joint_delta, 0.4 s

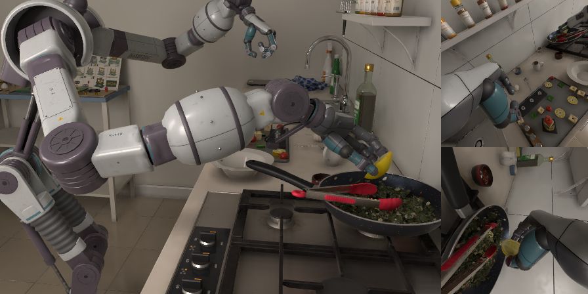R joints 47 62 -9 89 63 -44 -67, 821 -658 153, 63 -52 -57, 64 77 1, 41, tips 21 23 154, 29 84 155, 6 85 155. L joints 92 40 -46 102 76 -84 21, 740 103 294, -9 -14 -99, -82 57 -1, 7, tips 24 -38 133, 26 -78 135, 9 -54 93. Torso joints 490. Base. Camera 355 -1470 480, 14 94 -32, 99 -15 0

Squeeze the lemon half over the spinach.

R489518513467559513443481t504545486i500472490m501484494 L500500500499500500500501t500500500i500500500m500500500 B500500500
